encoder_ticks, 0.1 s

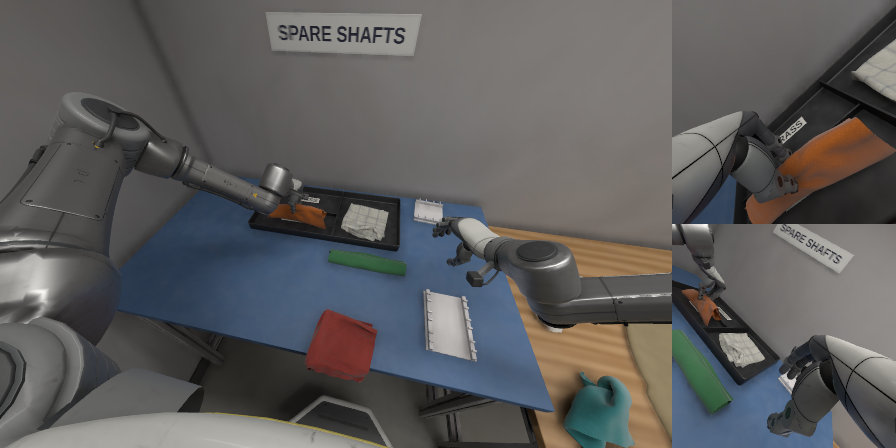R joints 84 76 -120 137 -13 -50 114, 547 -184 172, 31 12 -94, 87 35 34, 60, tips 12 13 134, 25 89 135, 7 89 136, -11 90 132. L joints 85 58 -120 97 31 -39 98, 732 300 65, 4 13 -99, -100 1 -4, 14, tips 14 -26 135, 26 -55 136, 6 -59 139, -12 -55 129. Torso joints 835. Base. Head 12 46. Camera 137 17 634, 68 14 -72, 21 -98 0
2998,2912,682,3602,1895,1484,3345,60,12,13,134,25,89,135,7,89,136,-11,90,132,3014,2708,682,3155,2402,1599,3161,14,14,-26,135,26,-55,136,6,-59,139,-12,-55,129,835,0,0,2048,2185,2571

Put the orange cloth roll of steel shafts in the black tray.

2998,2912,682,3602,1893,1483,3345,61,13,13,134,25,88,136,7,89,136,-11,90,132,3010,2716,685,3172,2390,1588,3167,0,21,-76,114,18,-29,123,6,-39,128,-11,-54,129,835,0,0,2048,2185,2570
